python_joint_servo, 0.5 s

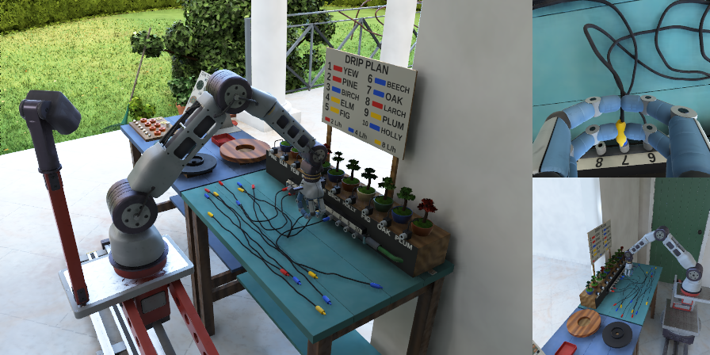R joints 98 41 95 0 44 -89, 196 -595 69, 0 0 -100, 99 -15 0, 0, tips 19 -7 131, 18 7 131, -18 10 129, -18 -12 130. Torso joints 408. Base. Camera -831 299 915, 73 -50 -46, -56 -83 0
arm.servo_j([1.714, 0.717, 1.650, -0.004, 0.770, -1.557])
arm.gripper.move(0.000)
arm.move_thumb(0.019, -0.007, 0.131)
arm.move_index(0.018, 0.007, 0.131)
arm.move_middle(-0.018, 0.010, 0.129)
arm.move_ring(-0.018, -0.012, 0.130)
torso.move(0.408)
base.move(0.000, 0.000, 0.000)

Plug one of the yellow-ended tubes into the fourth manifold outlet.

arm.servo_j([1.526, 0.755, 1.629, -0.005, 0.745, -1.470])
arm.move_thumb(0.019, 0.009, 0.118)
arm.move_index(0.018, -0.017, 0.112)
arm.move_middle(-0.018, -0.011, 0.114)
arm.move_ring(-0.018, 0.011, 0.114)
